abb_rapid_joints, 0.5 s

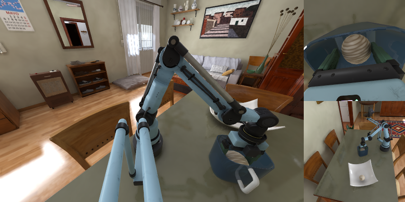R joints 20 20 129 0 90 84, 357 -128 818, 0 -1 -100, 97 -24 0, 94. Camera 4 -350 1235, 4 86 -52, 100 -5 0
MoveAbsJ [19.5,19.9,129.3,-0.3,89.9,84.5], vmax, fine, tool0;
g_MoveTo 94.0;

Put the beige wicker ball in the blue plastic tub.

MoveAbsJ [17.4,12.3,107.0,6.7,89.3,88.0], vmax, fine, tool0;
